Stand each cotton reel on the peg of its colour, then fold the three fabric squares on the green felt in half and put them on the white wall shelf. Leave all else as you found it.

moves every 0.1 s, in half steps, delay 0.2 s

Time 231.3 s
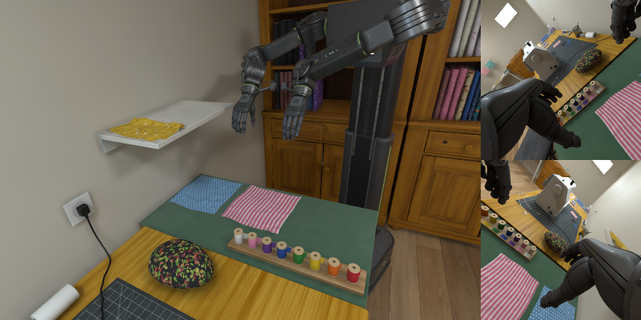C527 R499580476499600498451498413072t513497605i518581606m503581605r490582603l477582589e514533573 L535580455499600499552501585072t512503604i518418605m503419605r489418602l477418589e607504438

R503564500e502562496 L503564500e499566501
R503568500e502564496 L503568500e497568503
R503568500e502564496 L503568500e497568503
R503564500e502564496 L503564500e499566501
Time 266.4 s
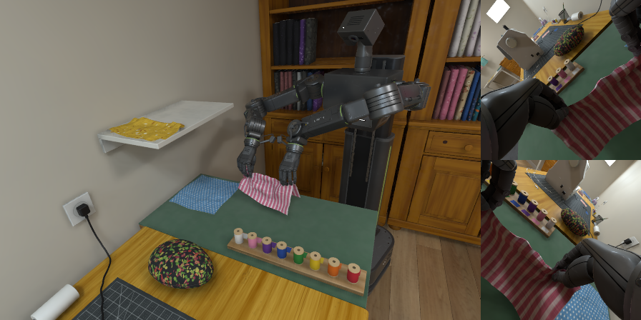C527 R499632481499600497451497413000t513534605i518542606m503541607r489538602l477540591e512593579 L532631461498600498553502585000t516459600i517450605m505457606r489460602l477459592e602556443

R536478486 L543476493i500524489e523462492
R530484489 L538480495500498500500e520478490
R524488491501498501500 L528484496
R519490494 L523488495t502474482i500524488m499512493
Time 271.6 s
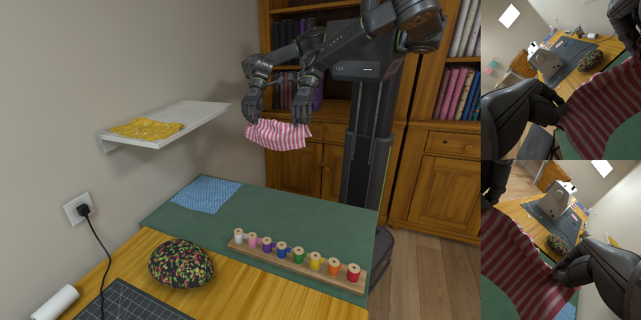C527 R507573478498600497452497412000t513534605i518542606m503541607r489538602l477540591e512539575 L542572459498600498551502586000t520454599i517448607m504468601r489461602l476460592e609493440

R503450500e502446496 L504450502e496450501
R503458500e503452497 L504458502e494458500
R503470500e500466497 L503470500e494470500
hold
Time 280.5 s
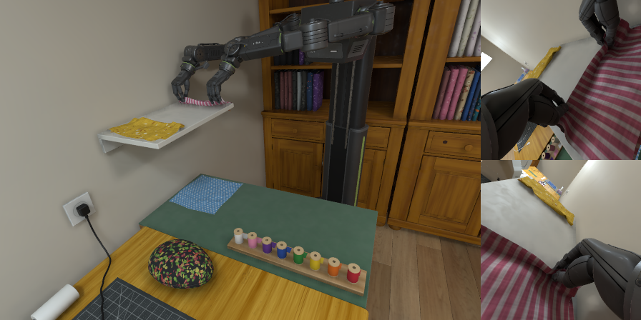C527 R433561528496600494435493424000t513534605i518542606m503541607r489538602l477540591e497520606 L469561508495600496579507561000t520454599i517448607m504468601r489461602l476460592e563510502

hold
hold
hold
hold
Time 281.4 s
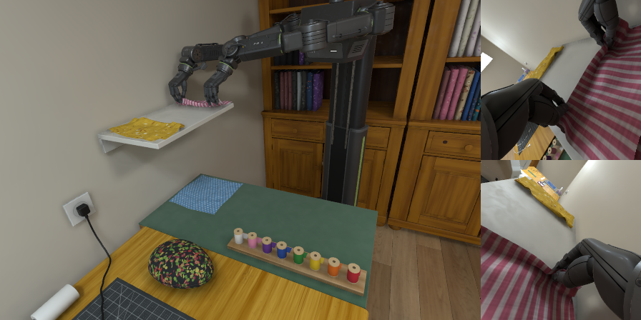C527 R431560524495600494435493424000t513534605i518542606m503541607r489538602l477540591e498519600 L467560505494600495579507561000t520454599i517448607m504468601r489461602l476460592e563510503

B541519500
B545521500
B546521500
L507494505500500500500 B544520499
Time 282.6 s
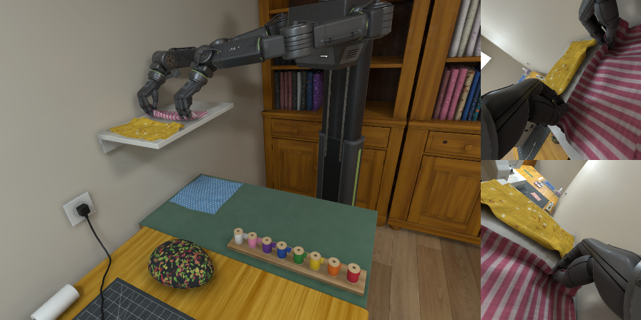C527 R411561488496600495435493424000t513534605i518542606m503541607r489538602l477540591e478520566 L447561469495600496579507561000t520454599i517448607m504468601r489461602l476460592e543510467

hold
hold
hold
hold
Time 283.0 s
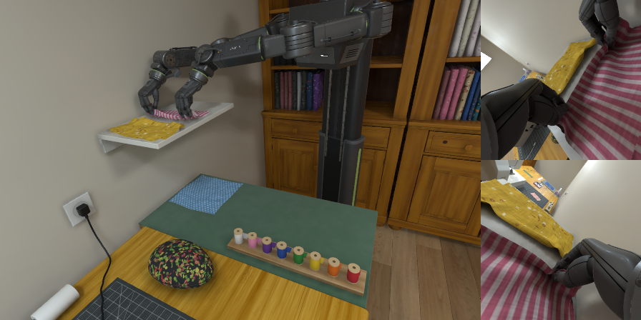C527 R411561489496600495435493424000t513534605i518542606m503541607r489538602l477540591e478519565 L447561469495600496579507561000t520454599i517448607m504468601r489461602l476460592e543510468

hold
hold
hold
hold
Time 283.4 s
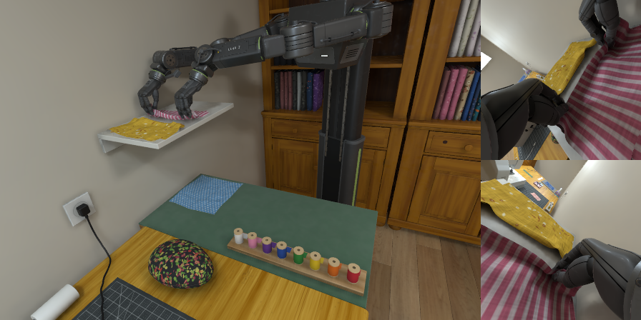C527 R411561489496600494435493424000t513534605i518542606m503541607r489538602l477540591e478519565 L447561470495600496579507561000t520454599i517448607m504468601r489461602l476460592e543510468

R506500497t506539474i497477487m502486491r500501500 L506500497t499478484
Rt504528485i498486493m501493495r499506500l498505501 L506500497t497489493i499520492m500495501r500495500l499496501
R506500497t501505496i499503499m501506498r499511501l498512501 L506500495t494509502i500506497m499486503r499485502l498489501
R506498495t500490500i499513500m501512500r499516500l500517500 L505498493t493523505i501497498m499476504r499485500l500485500
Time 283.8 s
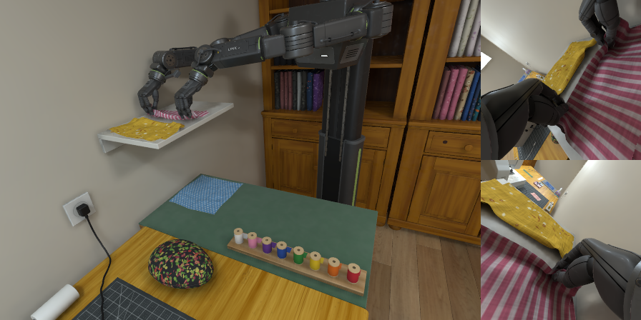C527 R411561489496600495435493424000t513534605i518542606m503541607r489538602l477540591e478519565 L447561469495600496579507561000t520454599i517448607m504468601r489461602l476460592e543510468

R505496490t500486500i499517500m501515499r500511500 L503496489t493526506i502495499r501490499
R502496487t500485501i500513499m501512499r501508499l501506500 L502496487t495523504i501494500m500486502r501493499
R502494487t500493501i500505500m500505500r501505500l501503500 L502496487t498509501m500495500l501495499
R500494489t500499500i500499500m500501500 L500494489t500501500i500499500m500499500r500497500
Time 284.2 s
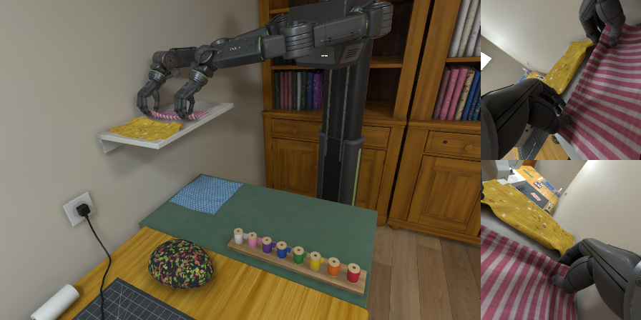C527 R411561488496600494435493424017t513525604i517556606m503554605r489553602l477557592e479519564 L447561468495600496579507561017t513475604i517445605m503446605r489447602l476445592e543510467

R500492489 L500494489t501497500
R498492489t500501500l500501500 L499492487l500499500
R499490487 L498490486
R498488486 L498490486
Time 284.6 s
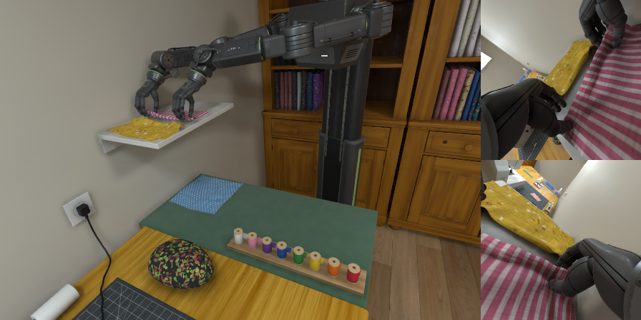C527 R410561486496600495435493424023t513522604i517557605m504557605r489557602l477558592e479518561 L446561466495600496579507561023t512479605i517443605m503443605r490443602l477441591e543510468

R498488486 L498488486
R499486487 L498486486
R500484489 L499486487
R503484492 L500486489
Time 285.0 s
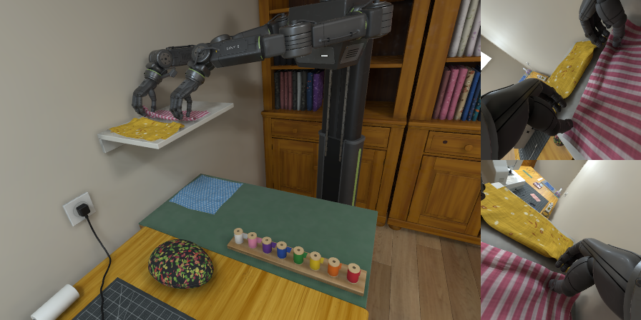C527 R409559484496600495435493424022t513522604i517557605m504557605r489557602l477559592e481516556 L445559464495600496579507561022t513478605i517443605m503444605r490443602l477441592e542510469

hold
L504492496
hold
R507496502
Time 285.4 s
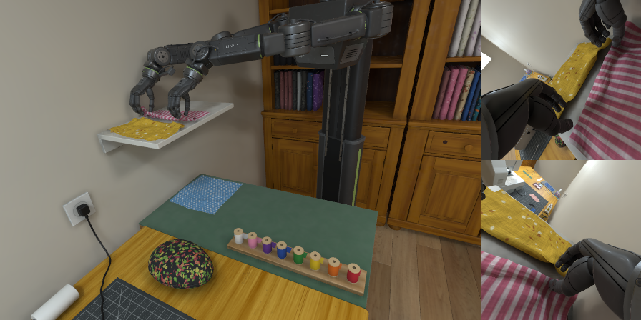C527 R408558482496600495435493424022t513522604i517557605m504557605r489557602l477559592e482513551 L444558462495600496579507561022t513478605i517443605m503444605r490443602l477441592e542509470

hold
hold
hold
hold
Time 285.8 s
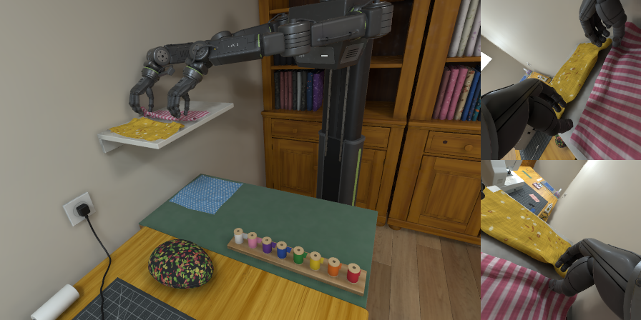C527 R408557482496600495435493424022t513522604i517557605m504557605r489557602l477559592e482513550 L444557462495600496579507561022t513478605i517443605m503444605r490443602l477441592e542509470

hold
L507498502
L508498503
hold
L508498500
hold
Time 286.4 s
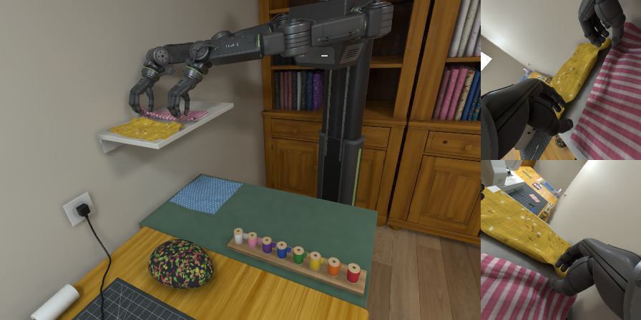C527 R408557482496600495435493424022t513522604i517557605m504557605r489557602l477559592e482513550 L444557463495600496579507561022t513478605i517443605m503444605r490443602l477441592e542509470

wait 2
R508500503
R507504502
R508508500
R508512500
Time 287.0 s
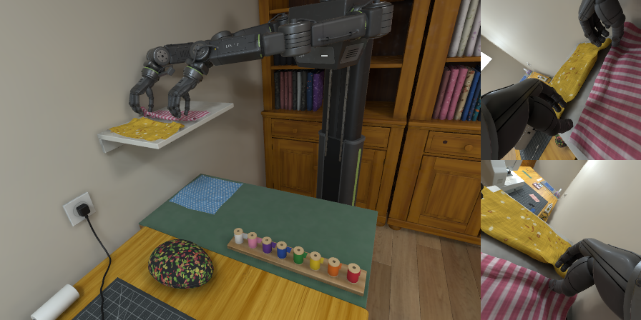C527 R407558482496600495435493424022t513522604i517557605m504557605r489557602l477559592e483513549 L444557463495600496579507561022t513478605i517443605m503444605r490443602l477441592e542509470

R508512500
R508514500
R508512503
R510508502
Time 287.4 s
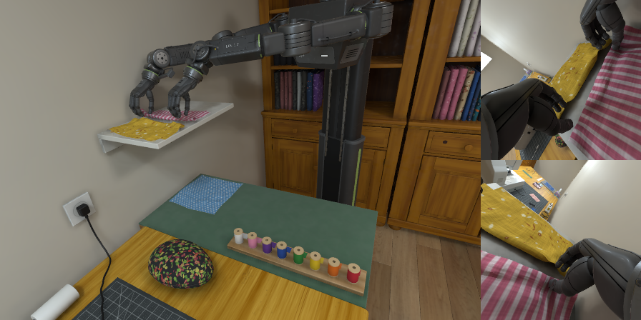C527 R407560482496600494435493424022t513522604i517557605m504557605r489557602l477559592e484513547 L444557463495600496579507561022t513478605i517443605m503444605r490443602l477441592e542509470

hold
hold
hold
hold
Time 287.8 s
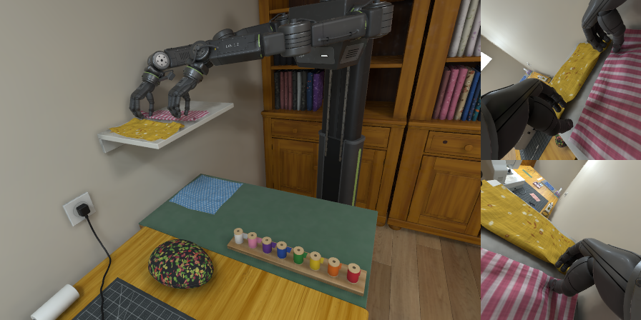C527 R407561481496600495435493424022t513522604i517557605m504557605r489557602l477559592e485512544 L444557462495600496579507561022t513478605i517443605m503444605r490443602l477441592e542509470

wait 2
R510488505e495506515 L508492500
R513478505e487510533 L511484503
R517464509 L515472505500498500500
R521452516t500497500i500503500m500503500r500503500l500503500 L519464509t500503500i500498500m500497500r500497500l500497500
R530446530t500491500i500509500m500509500r500509500l500509500 L530458515500496500500t500508500i500492500m500492500r500492500l500492500
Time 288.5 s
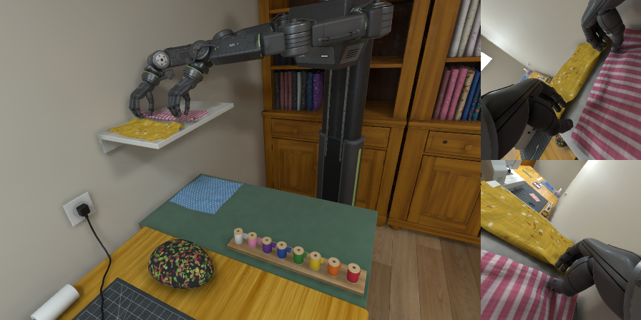C527 R407560481495600494435493425022t513522604i517557605m504557605r489557602l477559592e484512545 L445557462495600496579507561022t513478605i517443605m503444605r490443602l477441592e542509469

R540448547500502500500t500490500i500510500m500510500r500510500l500510500 L543456520t500511500i500490500m500489500r500489500l500490500
R555458566 L558464528500496500500r500492500l500492500
R566470583 L572472534500494500500e531470439
R574482595 L582482539500494500500e532456446
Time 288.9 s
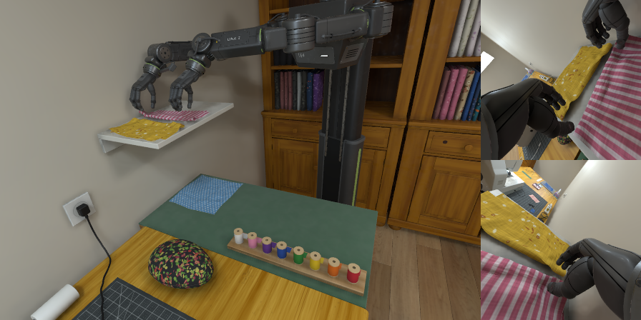C527 R410553485495600495435493425036t512515605i517564605m504564605r489565602l477566592e479514559 L448551464495600496578507562035t513484605i517436605m503437605r489436602l477434592e544506464

R576488601 L587490542500494500500e529442455
R578490602500502497500 L589494543501494499500e527436464
R576490601 L590496542501494499500e525430474
R574494601 L589498541501494499500e522426485
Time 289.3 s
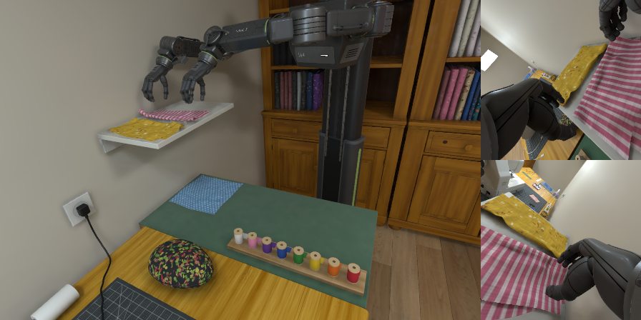C527 R419550498495600495434492425043t512512604i517567605m504567605r489568602l477569592e476518581 L458548470494600495576508564044t513489605i517433605m503432605r489432602l477430592e549500455

R574500601501502499500 L589500541500494497500e520422495
R574504601 L589502541500494497500e517418506
R574506601 L589504543500494497500e514420515
R574508601 L589508543501492499500e512426519
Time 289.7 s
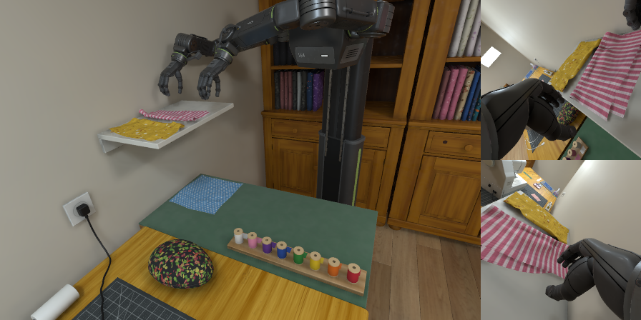C527 R430549513495600494433492426043t512511604i517567605m504567605r489568602l477569592e479518601 L471547477494600495575508566044t513489605i517433605m503432605r489432602l477430592e553489451

R572510599 L587510545501492499500e509434524
R572510599499502499500 L587510542e507440529
R571510598 L585510542500494497500e504442534
R568510592 L580508540500494497500e504446537
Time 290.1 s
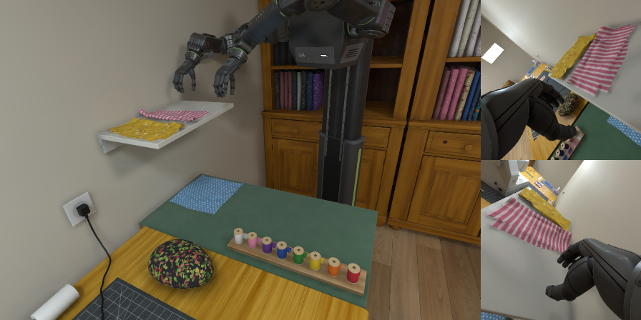C527 R441550529495600495432492427043t512511604i517567605m504567605r489568602l477569592e485515619 L484548484494600495572508569044t513489605i517433605m503432605r489432602l477430592e555477453

R562508585501502499500 L574508536500494497500e501458534
R554508573 L564508531e500470527
R544506560 L553506525500496500500e499474525
R536504545 L542504519500496500500e499474528
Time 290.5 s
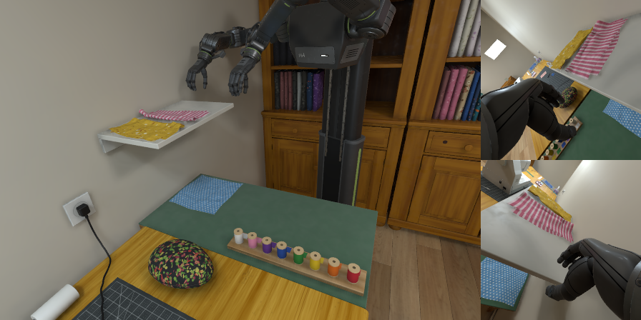C527 R451552543495600494432492427043t512511604i517567605m504567605r489568602l477569592e495508634 L496550490495600495570507571044t513489605i517433605m503432605r489432602l477430592e556468458

R527502535 L532504514e499476528
R517502522
R511500512
L507500502
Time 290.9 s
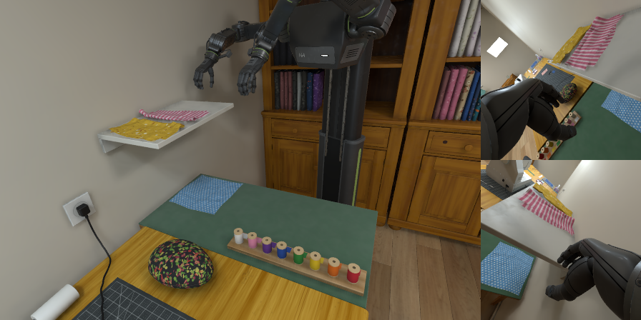C527 R457553552495600495431493428043t512511604i517567605m504567605r489568602l477569592e502502641 L503551494495600495569507572044t513489605i517433605m503432605r489432602l477430592e556464463

hold
L504498499
hold
hold
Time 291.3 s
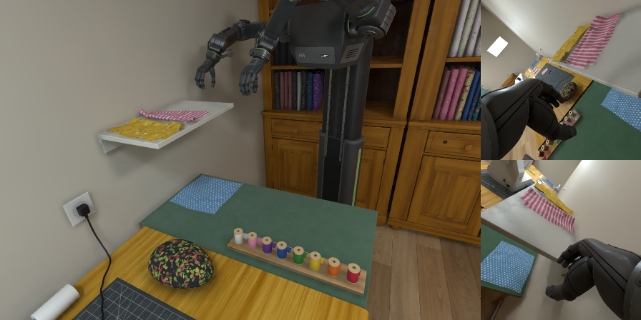C527 R457553553495600495431493428043t512511604i517567605m504567605r489568602l477569592e503501642 L504551494495600495569507572044t513489605i517433605m503432605r489432602l477430592e556463464

hold
hold
R503498500 L500500500
hold
hold
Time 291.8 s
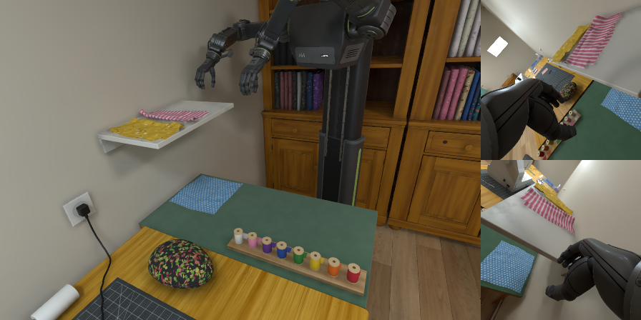C527 R457553553495600495431493428043t512511604i517567605m504567605r489568602l477569592e503501642 L504551494495600495569507572044t513489605i517433605m503432605r489432602l477430592e556463464

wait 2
R504500502 L504500499
R503506500e500508500 L504506499e499508501
R503516500e500518500 L504516499e499518501
R503528500e499532499 L503528500e499530501
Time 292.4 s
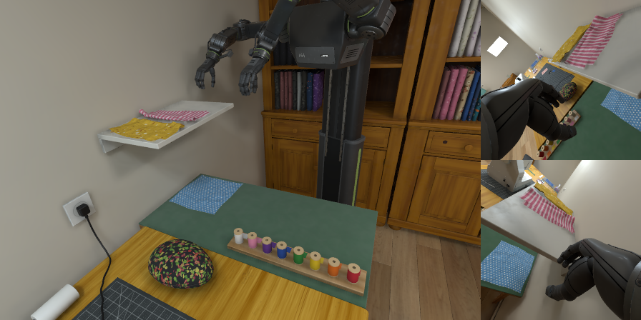C527 R457553553495600495431493428043t512511604i517567605m504567605r489568602l477569592e503501642 L503551494495600495569507572044t513489605i517433605m503432605r489432602l477430592e556463464

R504538499e499544499 L503538500e499542501
R504550499e499552499 L503550500e499552501
R504560499e499558499 L504560499e497560500
R503568500e497562497 L504568499e494566500
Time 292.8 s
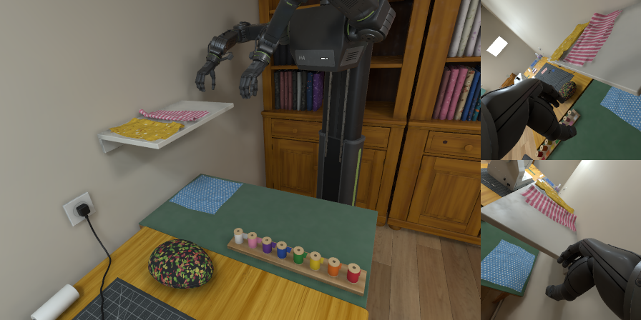C527 R457557553495600495431493428043t512511604i517567605m504567605r489568602l477569592e503505642 L503555494495600495569507572044t513489605i517433605m503432605r489432602l477430592e556467464

R503566500e499562499 L504568499e494566500
R503562500e499560499 L503564500e496564501
R504560499e499560499 L503560500e499562501
R504558499e499562499 L503558500e500562500
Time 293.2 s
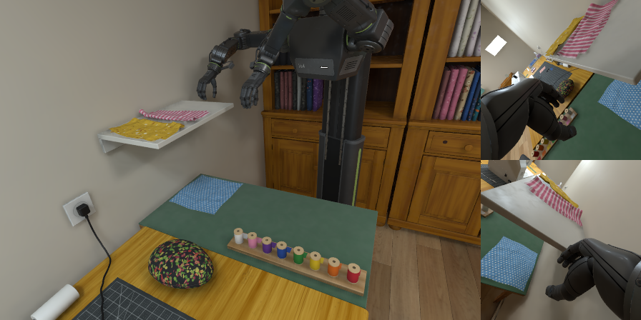C527 R457567553495600495431493428043t512511604i517567605m504567605r489568602l477569592e503514642 L503564494495600495569507572044t513489605i517433605m503432605r489432602l477430592e556476464

R504560499e499564499 L504558499e500562500
R503560500e499562499 L504560499e499562501
R503558500e499560499 L504558499e499560501
R503556500e499558499 L503556500e499560501
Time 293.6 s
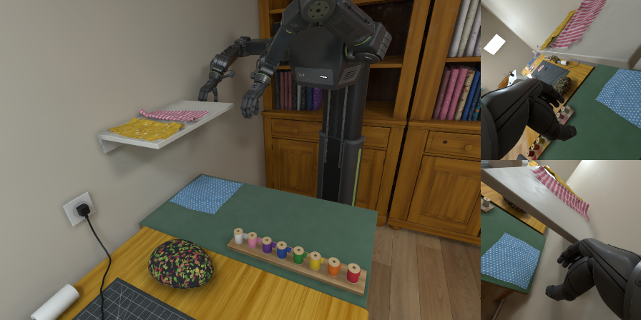C527 R457577553495600495431493428043t512511604i517567605m504567605r489568602l477569592e503525642 L503575494495600495569507572044t513489605i517433605m503432605r489432602l477430592e556488464

R503556500e499560499 L503558500e499560501
R503556500e499560499 L503558500e500560500
R503558500e499562499 L504560499e499562501
R503558500e499562499 L504558499e500562500
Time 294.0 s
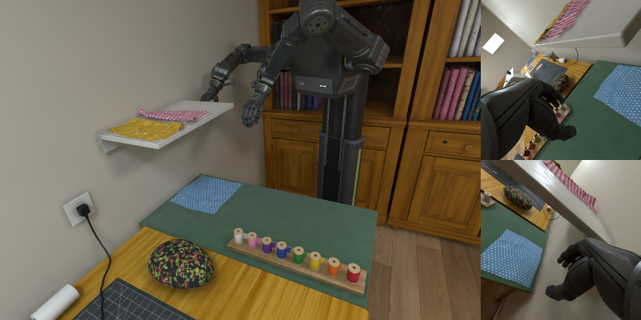C527 R457585553495600495431493428043t512511604i517567605m504567605r489568602l477569592e503532642 L503583494495600495569507572044t513489605i517433605m503432605r489432602l477430592e555494464

R504560499e499564499 L503558500e500562500
R504560499e499564499 L503560500e500564500
R504560499e499564499 L503560500e500564500
R503562500e499566499 L503564500e497566500
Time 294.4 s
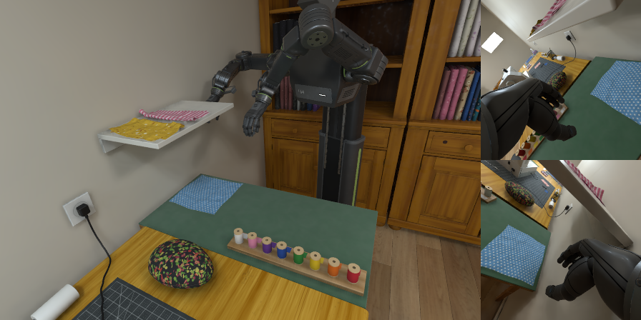C527 R457596553495600495431493428043t512511604i517567605m504567605r489568602l477569592e503543642 L503593494495600495569507572044t513489605i517433605m503432605r489432602l477430592e556506464

R503562500e499564499 L503562500e497564500
R503558500e499562499 L503560500e497562500
R503556500e499558499 L504556499e500558500
R503554500e499558499 L504556499e500558500
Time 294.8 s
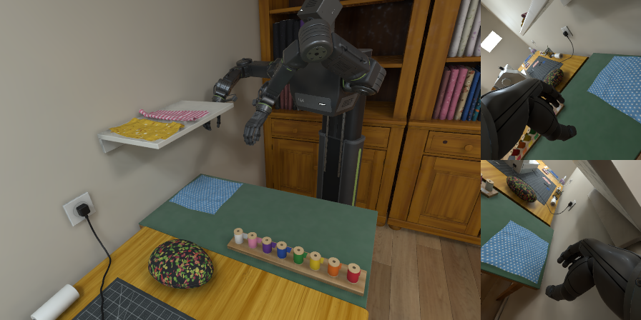C527 R457604553495600495431493428043t512511604i517567605m504567605r489568602l477569592e503551642 L503602494495600495569507572044t513489605i517433605m503432605r489432602l477430592e555513464

R503556500e499560499 L504556499e500560500
R501556499e499560499 L501556499e500560500
R501556499e499560499 L501558499e500560500
R504554499e499560499 L501554499e501558501
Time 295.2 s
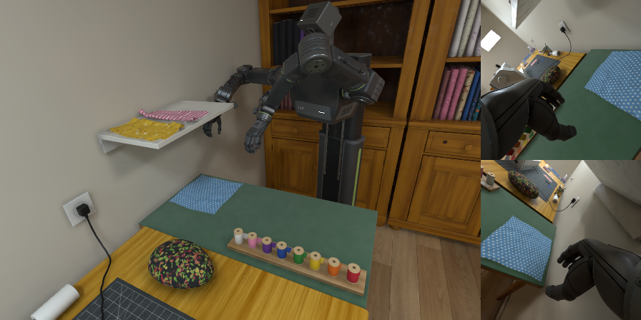C527 R457613553495600495431493428043t512511604i517567605m504567605r489568602l477569592e503559642 L504611494495600495569507572044t513489605i517433605m503432605r489432602l477430592e555522464

R504548499e500560500 L503548500e504554502
R504538499e500550500 L503538500e504544499
R503524500e500536500 L503526500e503532500
hold
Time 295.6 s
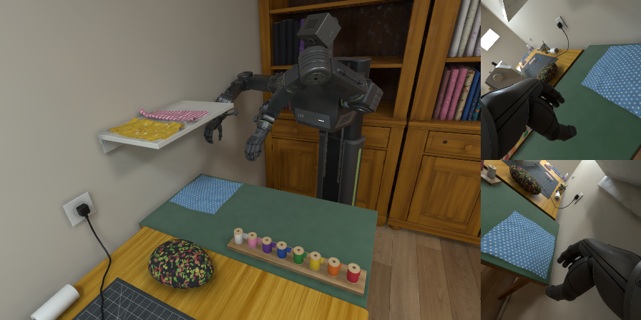C527 R458622553495600495431493428043t512511604i517567605m504567605r489568602l477569592e503568642 L503619494495600495569507572044t513489605i517433605m503432605r489432602l477430592e556531464

hold
R503502500
hold
hold
